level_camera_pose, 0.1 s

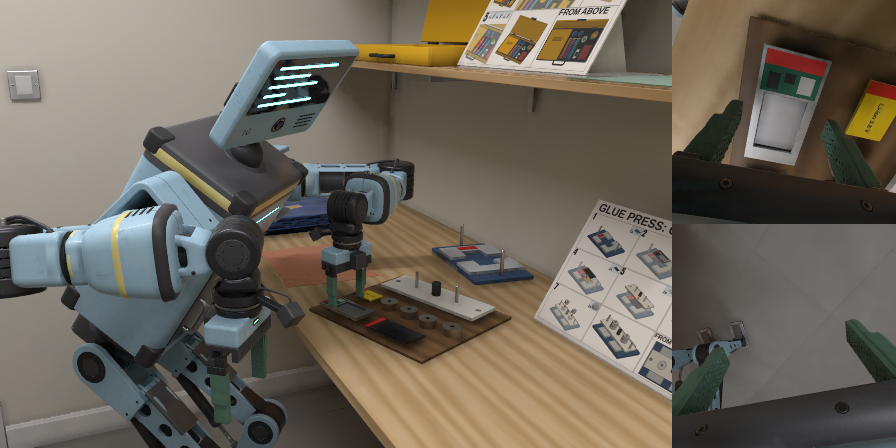R -128 471 787, 0 100 0, -28 0 -96, 110. L 26 566 1348, 0 100 0, 73 0 68, 75. Base. Camera 613, 0 28 96, 100 0 0
R468618447500600500472500404110 L506642587500600500573500568075 B500500500

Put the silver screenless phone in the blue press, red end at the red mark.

L506645587500600500574500568075
